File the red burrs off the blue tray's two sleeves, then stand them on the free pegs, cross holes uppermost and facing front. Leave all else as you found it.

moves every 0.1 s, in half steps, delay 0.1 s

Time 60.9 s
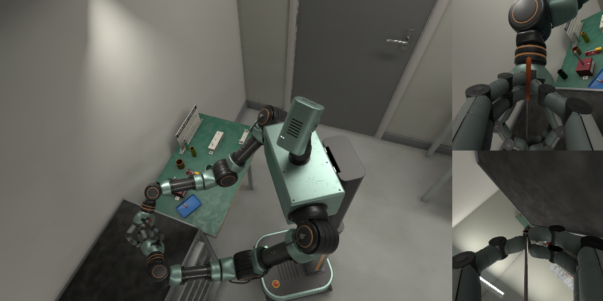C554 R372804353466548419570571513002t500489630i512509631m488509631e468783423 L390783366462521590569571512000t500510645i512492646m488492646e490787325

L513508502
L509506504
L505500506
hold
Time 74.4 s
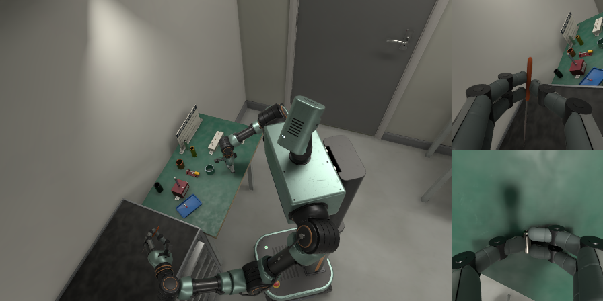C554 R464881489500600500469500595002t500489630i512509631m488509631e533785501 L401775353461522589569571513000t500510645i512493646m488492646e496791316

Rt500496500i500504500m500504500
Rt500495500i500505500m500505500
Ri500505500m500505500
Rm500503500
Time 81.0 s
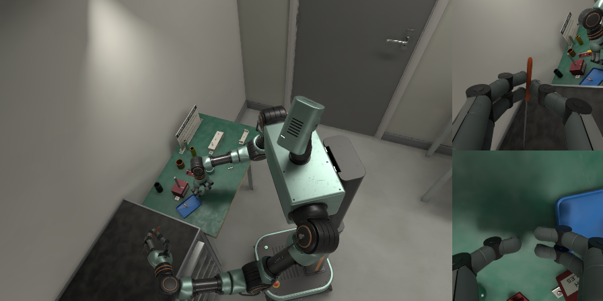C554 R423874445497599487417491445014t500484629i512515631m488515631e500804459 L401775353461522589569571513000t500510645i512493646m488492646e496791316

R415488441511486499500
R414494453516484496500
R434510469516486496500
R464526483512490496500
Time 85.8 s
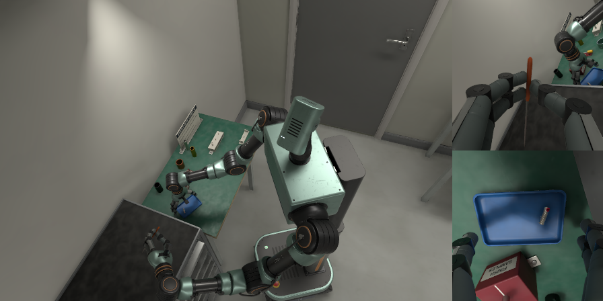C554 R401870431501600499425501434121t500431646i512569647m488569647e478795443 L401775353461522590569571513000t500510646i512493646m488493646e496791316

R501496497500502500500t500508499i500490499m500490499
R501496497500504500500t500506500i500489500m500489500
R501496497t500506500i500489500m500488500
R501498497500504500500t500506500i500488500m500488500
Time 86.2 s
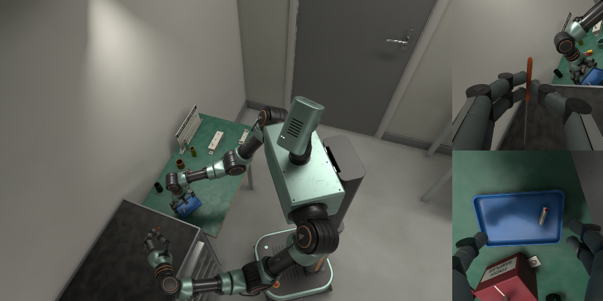C554 R401870431501600499424501436097t500441646i512555647m488555647e478795442 L401775353461522590569571513000t500510646i512493646m488493646e496791316

R501496497501506502500t500507500i500489500m500488500
R501496497501506502500t500507500i500489500m500488500
R503498496500506500500t500508500i500488500m500488500
R500498496500506500500t500508500i500488500m500488500
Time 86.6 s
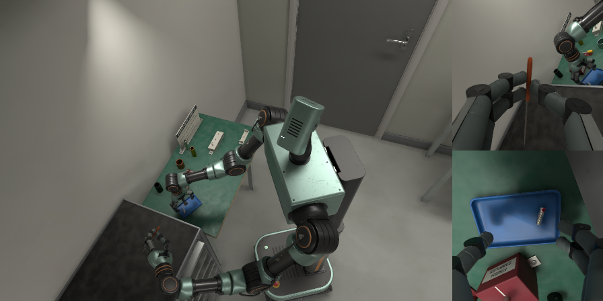C554 R401869430501600500421501438076t500449646i512543647m488541647e478795442 L401775353461522590569571513000t500510646i512493646m488493646e496791316

R500496496500506500500t500509500i500488500m500488500
R500496496500506500500t500509500i500488500m500488500
R502496495500508500500t500509500i500488500m500488500
R502496495500508500500t500512500i500487500m500488500
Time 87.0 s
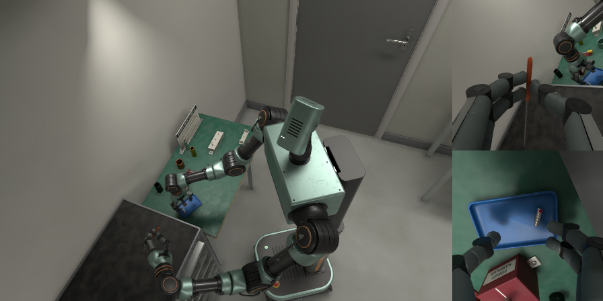C554 R400869429501600500418501442052t500459646i512529647m488528647e477794441 L401775353461522589569571513000t500510646i512493646m488493646e496791316

R502496495500508500500t500512500i500487500m500488500
R502498495501508502500t500512500i500488500m500489500
R499498494501508502500t500512500i500494500m500494500
R501496493500508500500t500513500i500495500m500496500
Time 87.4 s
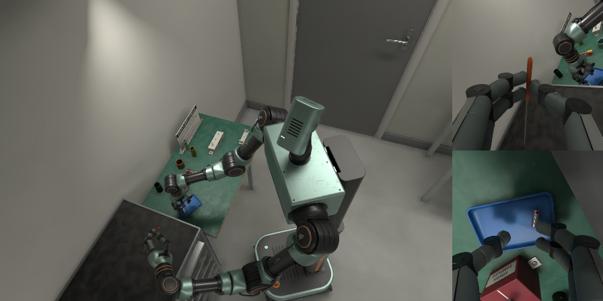C554 R400869428500600500415500447025t500473646i512515647m488515647e477794440 L401775353461522590569571513000t500510646i512493646m488493646e496791316

R499494494500508500500t500513500
R502496495500506500500t500502499i500496499m500496499
R499496494500506500500t500504498i500494498m500494498
R502496495500508500500t500502499i500499499m500498499
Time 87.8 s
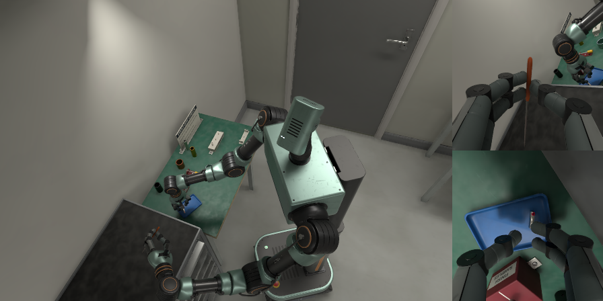C554 R400869427501600500413501451010t500483645i512511647m488511647e476793439 L401775353461522590569571513000t500510646i512493646m488493646e496791316

R500496496501508502500t500507499i500497499m500497499
R501498497501506502500t500510497i500496498m500496498
R500496496500506500500t500510497i500494498m500494498
R500496496500506500500t500498501i500504501m500504501
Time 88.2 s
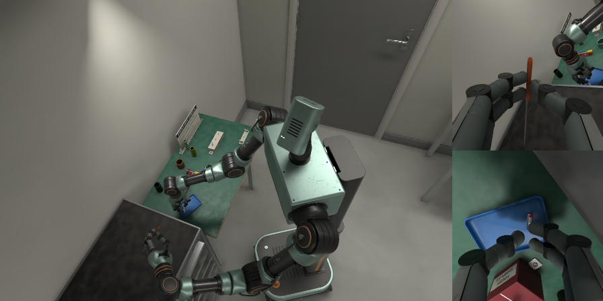C554 R399869426500600500410500456000t500491643i512507645m488507645e476793439 L401775353461522590569571513000t500510646i512493646m488493646e496791316

R501496497500504500500t500495503
R503498496500504500500i500506502
R503496496500504500500
R503498496500504500500
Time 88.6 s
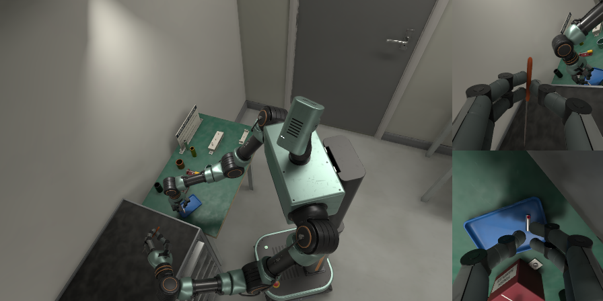C554 R399868425501600500409501459005t500488645i512511646m488511646e476793438 L401775353461522590569571513000t500510646i512493646m488493646e496791316

R502498499
R502500499500502500500
R502500499
R502502499500502500500
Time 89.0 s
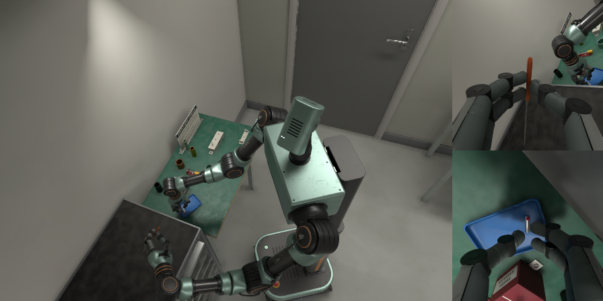C554 R399869424501600500408501461006t500488645i512511646m488511646e476793438 L401775353461522590569571513000t500510646i512493646m488493646e496791316

R502502499
R502502499
hold
R503504501
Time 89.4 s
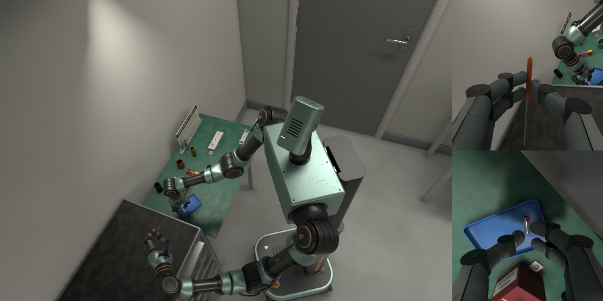C554 R399869424501600500408501461006t500488645i512511646m488511646e475792438 L401775353461522590569571513000t500510646i512493646m488493646e496791316

R503510501
R503516501
R503516501
R503510501
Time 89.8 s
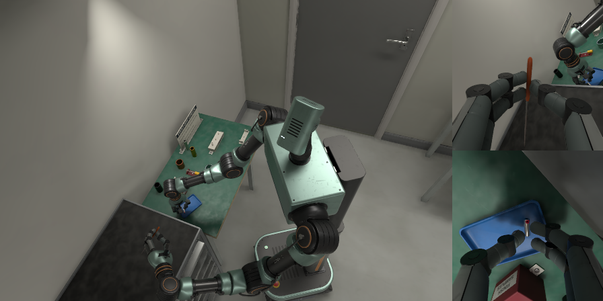C554 R399872424501600500408501461006t500488645i512511646m488511646e474791437 L401775353461522589569571513000t500510646i512493646m488493646e496791316

hold
hold
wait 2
Lt500485493m500512495
hold
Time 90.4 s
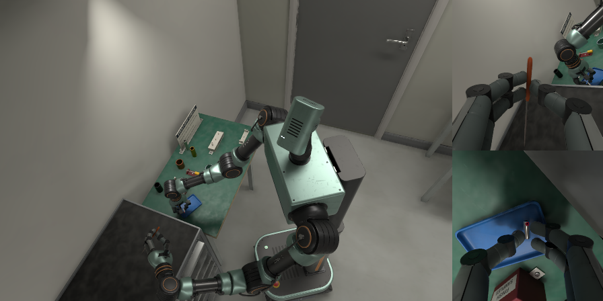C554 R399873424501600500408501461006t500488645i512511646m488511646e474791437 L401775353461522590569571513000t500510646i512493646m488493646e496791316

hold
R504498503
R504502503499504503500
R504508500499506503500
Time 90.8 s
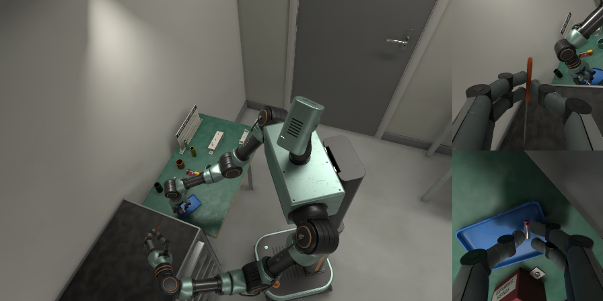C554 R399874424500600500407500462006t500488645i512511646m488511646e474792438 L401775353461522590569571513000t500510646i512493646m488492646e496791316

R504510500
R502508499
R503506501
R503506501
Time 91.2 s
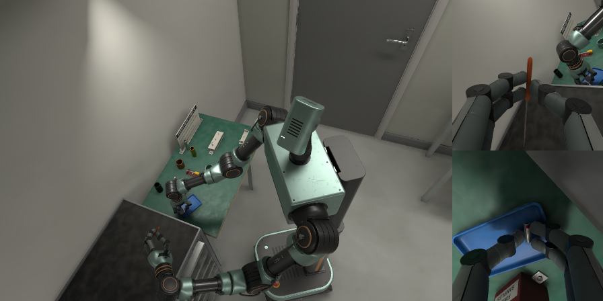C554 R399876424500600500407500464006t500488645i512511646m488511646e474792438 L401775353461522589569571513000t500510646i512493646m488492646e496791316

R503504501
R503502501
R503500501
hold
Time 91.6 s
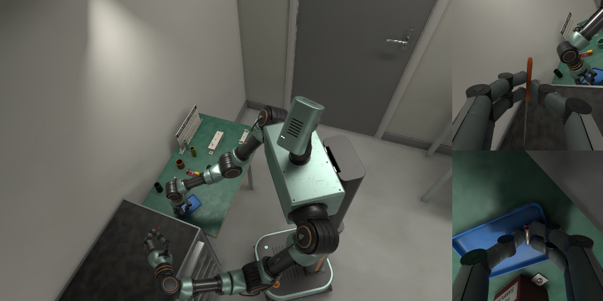C554 R399877424500600500407500464006t500488645i512511646m488511646e474791437 L401775353461522590569571513000t500510646i512493646m488492646e496791316

Rt500499500
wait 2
R503498501
Rt500504500i500496500m500496500
R503496501
Ri500495500
Rt500501499i500499499m500499499
Ri500499499
hold
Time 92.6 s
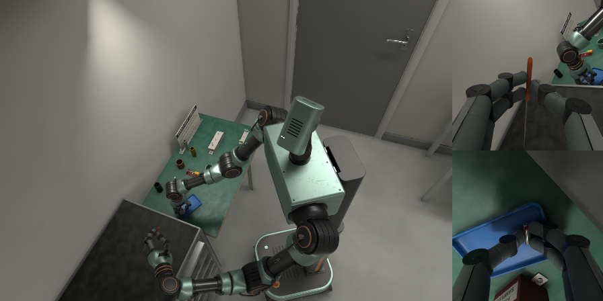C554 R399877424500600500407500464003t500489646i512509647m488510646e474791437 L401775353461522590569571513000t500510646i512493646m488492646e496791316

R503496501t500503499m500499500
R507496505500502500500
R515496510
R520496517t500501500i500498500m500498500
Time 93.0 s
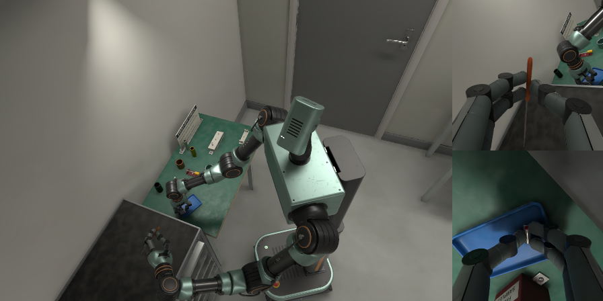C554 R400877425500600500406500465002t500490645i512509646m488510646e475792438 L401775353461522590569571513000t500510646i512493646m488492646e496791316

R521496518m500498499
R518498518
R516500514t500501500
R511500508
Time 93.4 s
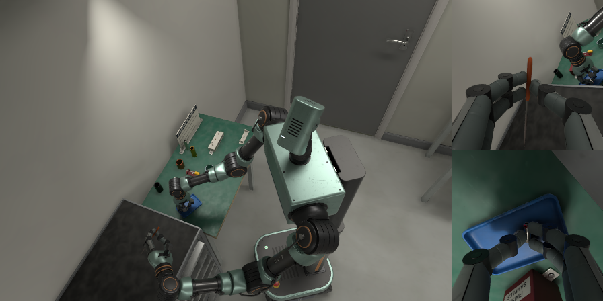C554 R404876428500600500406500465000t500491645i512508647m488508646e480796441 L401775353461522590569571513000t500510646i512493646m488492646e496791316

hold
Rt500499500i500501500m500501501
R502496499t500496500i500504500m500504501
R503490501t500494500i500506500m500505501
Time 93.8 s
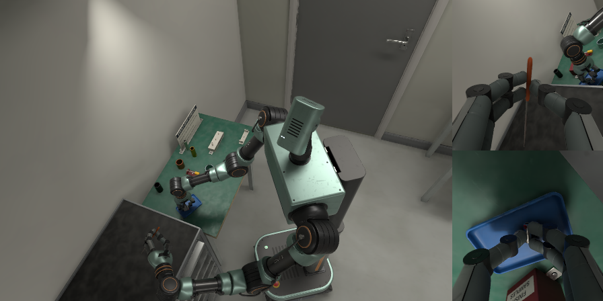C554 R404876429500600500406500465002t500490645i512509646m488509646e480796441 L401775353461522590569571513000t500510646i512493646m488492646e496791316

R503484501m500505500
R502476499m500503500
R502470499
R502470499
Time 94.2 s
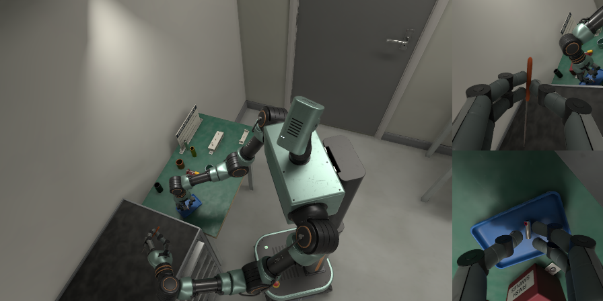C554 R404873429500600500406500465011t500485645i512514647m488514646e481797441 L401775353461522590569571513000t500510646i512493646m488492646e496791316

R503476501
R503486501
hold
hold
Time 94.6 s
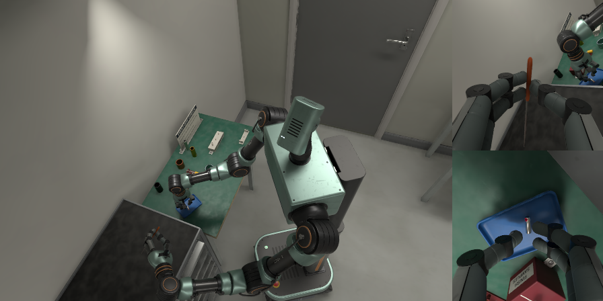C554 R404869429500600500406500465012t500485645i512514647m488514646e482797441 L401775353461522590569571513000t500510646i512493646m488492646e496791316

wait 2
Rt500496502i500504502m500504502
Rt500481506i500519505m500520505
Rt500463506i500538505m500538505
Rt500448500i500545501m500545501
Rt500459496i500543496m500543496
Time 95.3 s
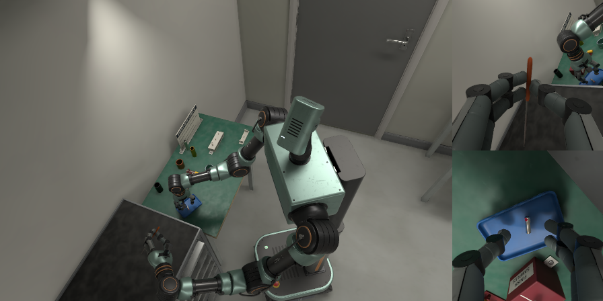C554 R404869429500600500406500465076t500452652i512545652m488545652e482797441 L401775353461522590569571513000t500510646i512493646m488492646e496791316

Rt500474494i500529494m500529494
Rt500487495
hold
hold
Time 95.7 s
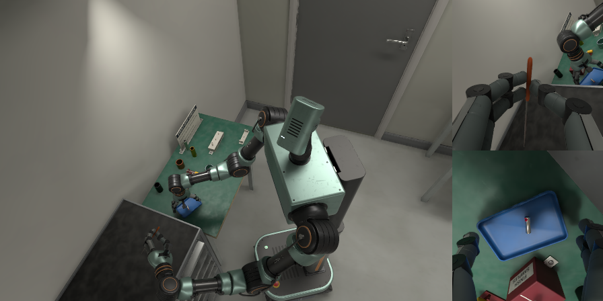C554 R404869429500600500406500465126t500425646i512573647m488573647e482797441 L401775353461522590569571513000t500510646i512493646m488492646e496791316

Rt500503500i500498500m500498500
Rt500512500i500489500m500489500
R503496501t500513500i500488500m500488500
R505496502t500511500i500489500m500489500
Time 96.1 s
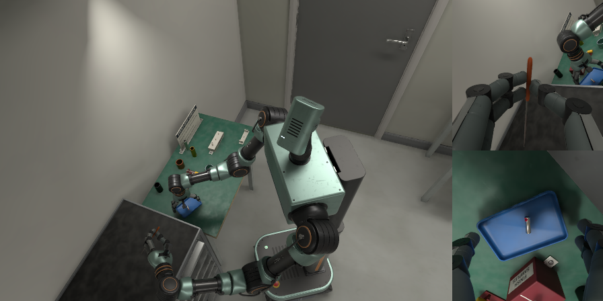C554 R404869429500600500406500465113t500434646i512564647m488564647e482797441 L401775353461522590569571513000t500510646i512493646m488492646e496791316

Rt500508500i500490500m500490500
Rt500506500i500489500m500489500
R504498503t500505500i500489500m500489500
R505496502t500505500i500490500m500489500
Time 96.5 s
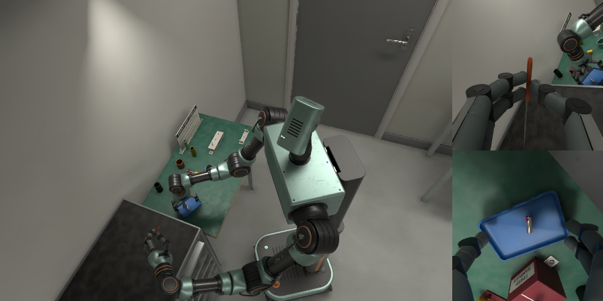C554 R405869429500600500406500465092t500443646i512552647m488552647e483797442 L401775353461522590569571513000t500510646i512493646m488492646e496791316

Rt500507499i500489496m500489496
R504498500t500508500i500489493m500489493
R505498502t500509500i500488487m500488487
Rt500509497i500488487m500488487
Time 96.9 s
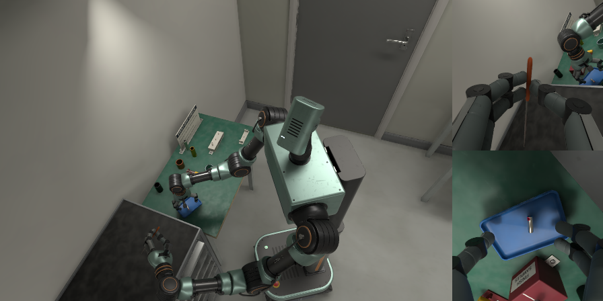C554 R405869429500600500406500465070t500451646i512538640m488538640e483798442 L401775353461522590569571513000t500510646i512493646m488492646e496791316

R505496502t500509493i500489490m500489490
Rt500508490i500490495m500490495
R505498502t500511487i500491498m500491498
Rt500511490i500487500m500488500
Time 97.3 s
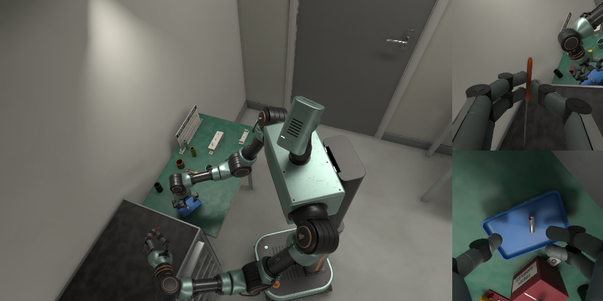C554 R406869429500600500406500465045t500463636i512526631m488525631e484798442 L401775353461522590569571513000t500510646i512493646m488492646e496791316

R505496502t500509494m500490500
Rt500506498i500495500m500495500
Rt500505500i500497500m500496500
R504498500t500505500
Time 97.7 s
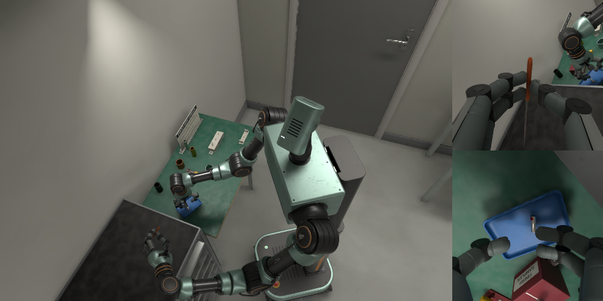C554 R406868430500600500406500465027t500473630i512517631m488517631e484799442 L401775353461522590569571513000t500510646i512493646m488492646e496791316

R505498502t500508500
hold
Rt500506500
R504500500t500505500
